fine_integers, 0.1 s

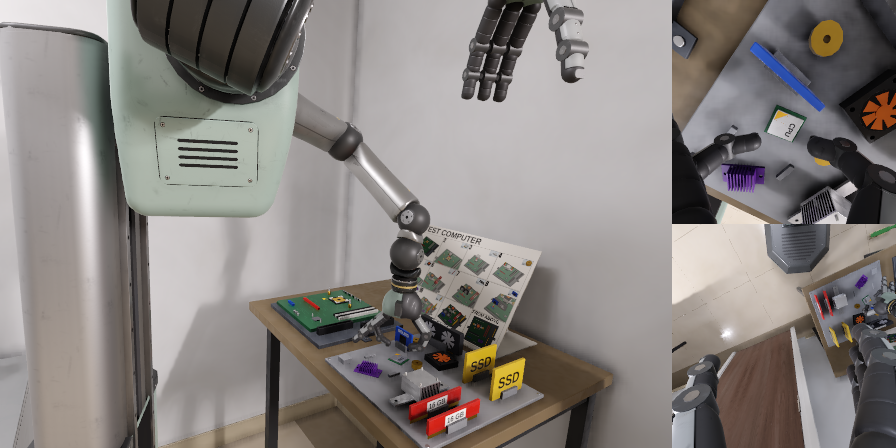R 385 -143 574, 0 0 -100, 0 100 0, 126, tips 0 -75 145, 23 74 147, 0 74 147, -23 74 147. L 440 273 30, 0 0 -100, 84 -55 0, 41, tips 0 30 129, 23 -102 130, 0 -28 131, -23 -102 130. Base. Camera 91 -561 482, 21 96 -18, 98 -20 5
38495,-14329,57359,-7,-31399,16,12610,0,-7530,14509,2303,7362,14675,0,7362,14675,-2303,7362,14675,43970,27287,3003,-27611,-14973,-46,4079,0,3035,12910,2303,-10230,12951,0,-2814,13074,-2303,-10229,12952,0,0,0

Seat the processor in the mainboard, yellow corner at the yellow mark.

38528,-14326,57351,-10,-31404,8,12610,0,-7528,14510,2303,7360,14675,0,7360,14675,-2303,7360,14675,43988,27266,2414,-27609,-14979,-52,4097,0,3048,12904,2303,-10230,12965,0,-2828,13069,-2303,-10230,12965,-19,-5,0
